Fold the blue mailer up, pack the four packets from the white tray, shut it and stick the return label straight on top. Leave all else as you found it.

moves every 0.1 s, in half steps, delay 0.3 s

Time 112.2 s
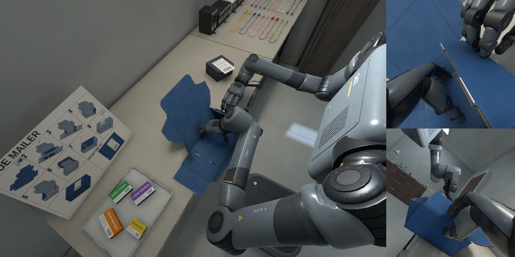C557 R535673386464571440464429439030t517523624i526570625m506569624r485570621e635648392 L517686360511599493585487448091t517506624i528401625m506396624r483401621e515636261

Rm500501501 Lm500494501
L497520495t500497500i500503500m500500501r500504500
L500498494t500491500i499509500m500509501r501510500
R495502503500500500500 L499472489496498493500t500489500i499511500m500512501r501512500
L488446484501492498500t500490500i499510500m500511500r501512500
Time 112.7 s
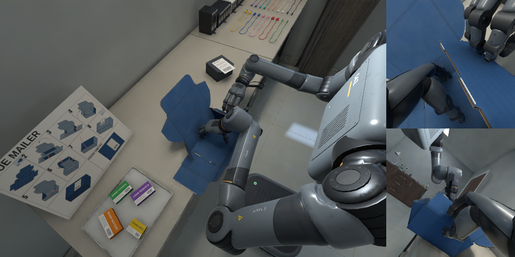C557 R536673385464571439464429439029t517523624i526569625m506569624r485570621e636648391 L517686360511599494585487448090t517506624i528401625m506397624r483401621e515636261

L476434479507486504500t500491499i499511499m500510499r501512500
L461436473511478507500t500490500i499511500m500511500r500505500e489484470
L448444468512472509500t500491500i500504500m500512500r500505500e492484467
L446458467511468507500t500497500i500504500m500506500r500503500e500492469
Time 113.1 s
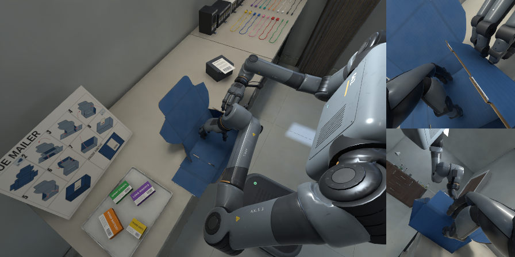C557 R535673386464570439464429439030t517523624i526569625m506570625r485570621e636648391 L516680358513599493586485451069t517495624i527412625m506407625r484413621e514635260

L453472465508466502500t500498500m500505500e505498474
L460484465504466499500t500500499i500502500m500501500r500502500e505500481
L462492463503464497500t501489498i499507499m500504499
L464496464501464496500t500498500i500501500m500502500
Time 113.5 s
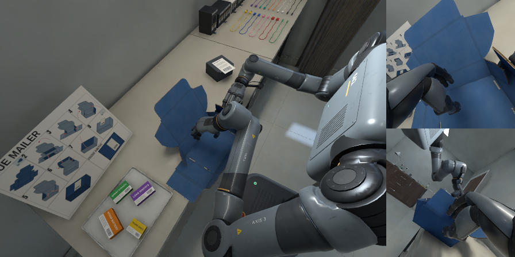C557 R536673386464570439464429439030t517523624i526569625m506570625r485570621e636648391 L506668352508600504595494468048t517485624i527420625m506420625r485421621e513632253

L464498464502464494500t500501500i500499500m500501500
L464498464502466494500t499504501
L464498464501466496500i500499500
L466498464501464496500
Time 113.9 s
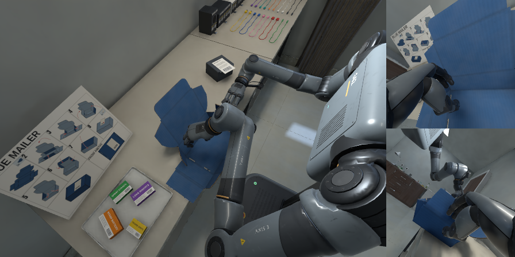C557 R536673386464570439464429439030t517523624i526569625m506570625r485570621e636648391 L497665344508599509600492494038t517479623i526426624m506423624r485423621e515633249

L468504465502464494500e507504496
Rm500499499 L473518470501468496500e507504496
L482534481499474496500
L499548498501486498500
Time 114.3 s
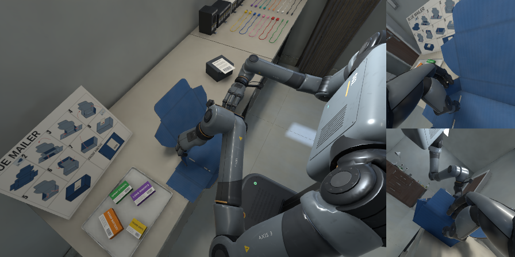C557 R536673386464570439464429439030t517523624i526569625m506570625r485570621e636648391 L489665335510599514596487524044t517483624i526423624m506423625r485423621e518635246

Rm500501500 L510556509
L517558513
L516554510
Ri500501500 L511536507499500496500i499506500
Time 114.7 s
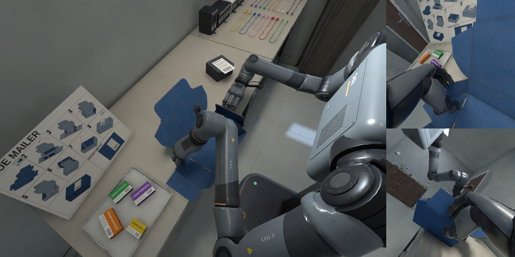C557 R536673386464571439464429439029t517523624i526569625m506569624r485570621e636648391 L485670332509598516591485539045t516483624i526422624m506423625r485423621e520636246

hold
Li499506500
hold
L502500501i499505500
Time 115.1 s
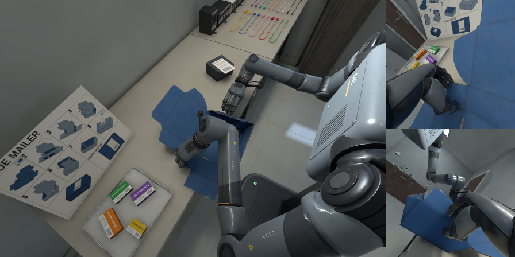C557 R536673386464570439464429439030t517523624i526569625m506570624r485570621e636648391 L487680334509598516591485540045t516483624i526421625m506423625r485423621e522639247

hold
Ri500502501 L502500501t500503500i500502500m500497500r500497500
L507490498t500508500i500495500m500492500r499492500
L510480494t500514500i501487500m500487500r499487500
L510474492i501485500m500489500r499489500e496492493
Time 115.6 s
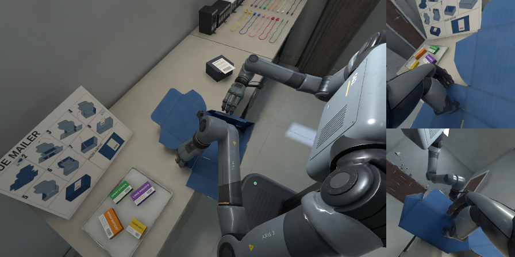C557 R536673386464570439464429439030t517523624i526569624m506570624r485570621e636648391 L488680334509598516591485539044t516483624i526423625m506423625r485423621e522639247

L513472491499504502500i501491500e495492488
Ri500499499 L518472486498512506500e496488476
L523472481499522510500
Ri500499499 L524470479500530515500
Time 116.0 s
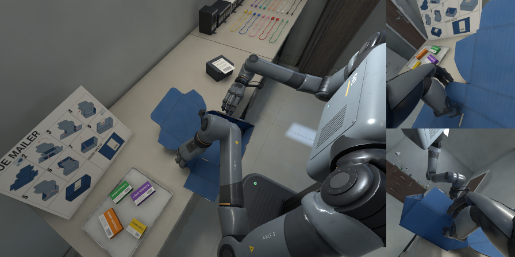C557 R536673386464570439464429439031t517523624i526571625m506570624r485570621e636648391 L490676333509598516591485539067t516495624i527412625m506411625r484411621e522638246

Ri500499500 L527474482498532514500
R501500498 L533478494497534510500
L539484508495534505500
L543488526492534498500
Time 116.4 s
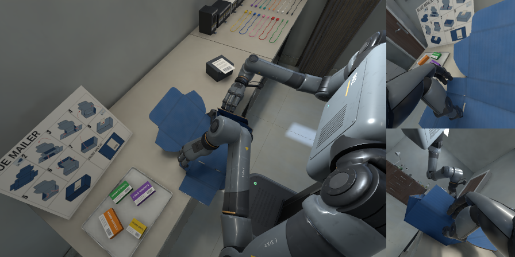C557 R536673386464570439464429439030t517523624i526570624m506570624r485570621e636648391 L494670329504599515597492525072t516498624i528409625m506409625r483409621e521634239

L547490541491534494500
L550492546492534492500e477502540
L550494546490536491500
Ri500501500 L550494546490536489500
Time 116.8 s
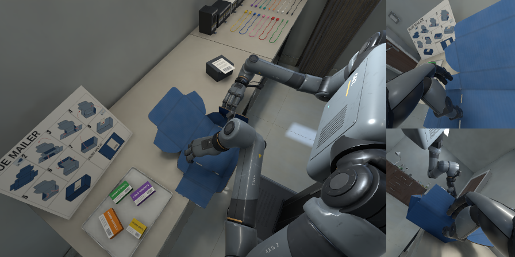C557 R536673386464570439464429439030t517523624i526569625m506570624r485570621e636648391 L502666331503599510600497499073t516498624i528409625m506409625r483409621e520631236

L548492546490534489500
L550492546492534492500
L547494543492532492500
L528496526495520495500
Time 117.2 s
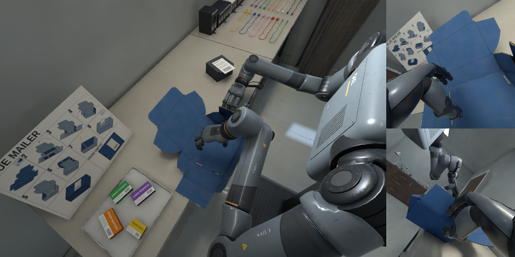C557 R536673386464571439464429439030t517523624i526569625m506570624r485570621e636648391 L514664341511599501596490473073t516498624i528409625m506409625r483409621e515632246

hold
hold
L501500498
hold
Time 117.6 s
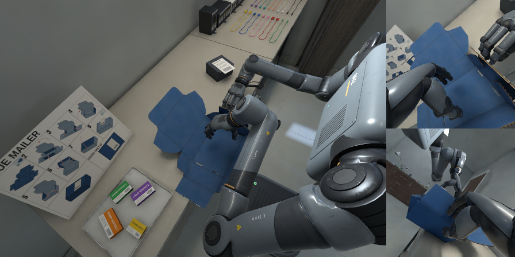C557 R536673386464570439464429439030t517523624i526570624m506570624r485570621e636648391 L523663349515598492587483454073t516498624i528409625m506409625r483409621e513633256

hold
R506486510502500499500t500504499i500498500m500499500r500498500 L481492495505512503500t500498500m500502500r500502500
R511468520507500496500t500505499i500499500m500499500r500496500 L459484489510526509500t500495500i499506500m500505500r500505500e478462449
R509448515517498490500t501516496i499493498m500497499 L454480486512532509500i499508500
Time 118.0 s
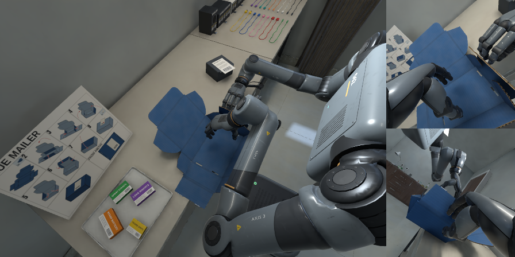C557 R536673386464571439464429439030t517523624i526570624m506570624r485570621e636648391 L523663349515598492587483454073t516498624i528409625m506409625r483409621e513634256

R503430503527498484500t503527491i499486496m500493498 L454478486512532509500t500496500i500503500m500505500r500505500
R498428493532500481500t500499501i500498501m500497501 L454480486512532509500t500496500i500503500m500504500
R494438484532502481500t500502500i500498500m500498500 L454480488512532509500t501492500i500503500
R486454474532502481500t498484505i501506502m500501501 L456480486512532509500t500499500i500500499m500501500r500501500
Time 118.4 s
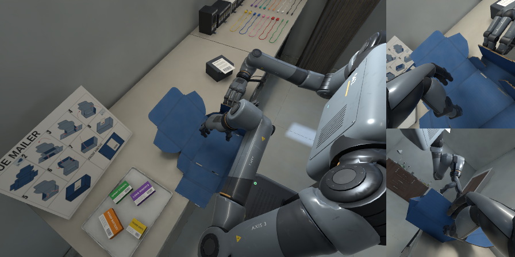C557 R537667389467576444462435435022t517530623i525567624m506569624r486567621e639646395 L516660347509599496579490440064t516494624i527413625m506413625r484413621e510627247

R483466462532500481500t499491502 L454482486512532509500t500494500i500502500m500502500
R480470458534500482500 L454484486512532509500t500502500i500500499m500500499
R479474453533502484500 L456484486513530507500i500501500m500499500
R477482446533502484500 L458488485515530506500m500499500
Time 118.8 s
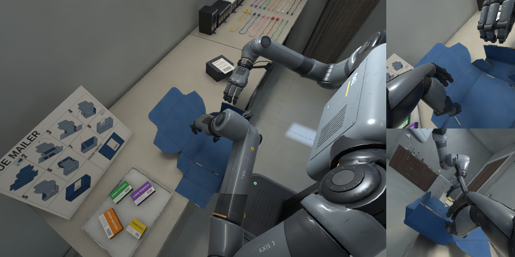C557 R536654386479591464453459422010t518536622i525562623m506565624r486566621e639641403 L506656345502600503562501422055t517488624i527417625m506416625r484416621e509617234

R472492439533502484500 L463494484515532504500
R465506427533502484500 L467500483514532502500
R461522421531502485500 L469504484514532502500
R466548433526502488500 L473506485516532500500
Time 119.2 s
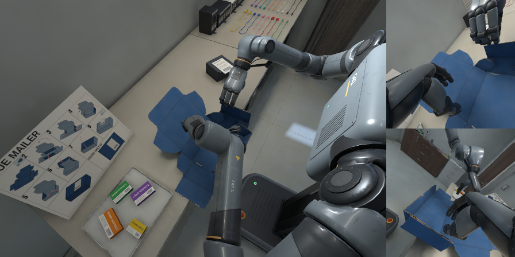C557 R532649377492599489449486415020t517528623i525565624m506565624r486566621e629636411 L496652342497599512541512410057t517490624i527417625m506416624r484416621e511606223

R476574450519500492500 L473508483515532498500
R489582472509500496500 L477510484513528497500
R497578489504500499500 L481510487513524499500
R499582496502500499500e514520479 L483512487511524499500
